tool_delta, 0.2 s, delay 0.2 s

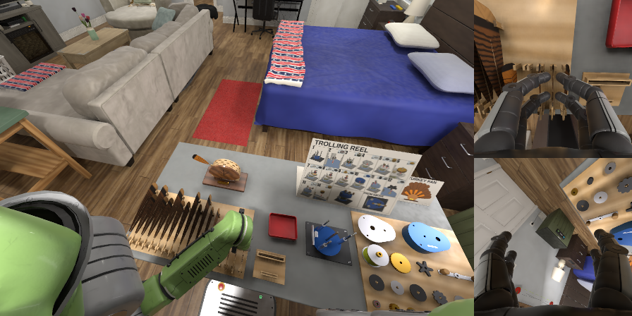R 773 538 -87, 64 77 -2, -50 44 75, 126, tips 18 -74 147, 18 74 147, -18 74 147, -18 -74 147. L 3 736 171, 2 99 10, 98 0 -22, 7, tips 19 11 147, 18 -12 146, -18 -12 146, -18 12 147. Base. Head 12 52. Camera 815, 0 79 62, 100 0 0

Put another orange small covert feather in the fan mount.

R500500500t500500500i500500500m500500500r500500500 L501500514500500499499t500500500i500500500m500500500r500500500 B500500500 E500500
